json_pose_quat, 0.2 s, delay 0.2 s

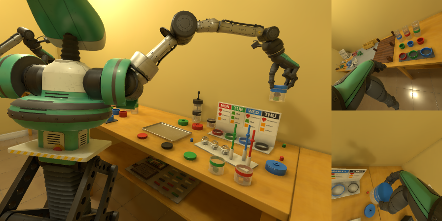R 237 -826 348, 0 0 -100, 23 -97 0, 52, tips 15 14 124, 24 80 125, 6 80 125, -10 43 56, -22 42 51. L 378 382 340, 0 0 -100, -100 0 0, 96, tips 15 12 123, 21 -106 124, 4 -106 125, -13 -107 122, -28 -104 102. Base. Camera -555 -441 408, 96 12 -25, 14 -99 5
{"right": {"position": [0.237, -0.826, 0.348], "rotation": [0.002, 0.993, 0.118, -0.001], "gripper": 0.052, "thumb": [0.015, 0.014, 0.124], "index": [0.024, 0.080, 0.125], "middle": [0.006, 0.080, 0.125], "ring": [-0.010, 0.043, 0.056], "little": [-0.022, 0.042, 0.051]}, "left": {"position": [0.378, 0.382, 0.340], "rotation": [0.000, -0.707, 0.707, 0.000], "gripper": 0.096, "thumb": [0.015, 0.012, 0.123], "index": [0.021, -0.106, 0.124], "middle": [0.004, -0.106, 0.125], "ring": [-0.013, -0.107, 0.122], "little": [-0.028, -0.104, 0.102]}, "base": [0.000, 0.000, 0.000]}

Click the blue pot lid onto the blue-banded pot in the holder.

{"right": {"position": [0.236, -0.826, 0.348], "gripper": 0.037, "thumb": [0.017, 0.049, 0.115], "index": [0.022, 0.062, 0.122], "middle": [0.006, 0.063, 0.120], "little": [-0.021, 0.042, 0.051]}, "left": {"position": [0.378, 0.381, 0.340]}, "base": [0.014, 0.007, 0.000]}
